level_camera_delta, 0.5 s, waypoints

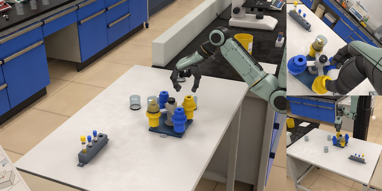R 156 748 1499, 0 100 1, -95 0 32, 46, tips 19 24 148, 31 88 150, 8 88 150, -13 48 78. Base. Camera 1755, -1 46 89, 100 3 0

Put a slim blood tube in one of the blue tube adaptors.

R409485450500500500499t500501500i499500499m500500500r500500501
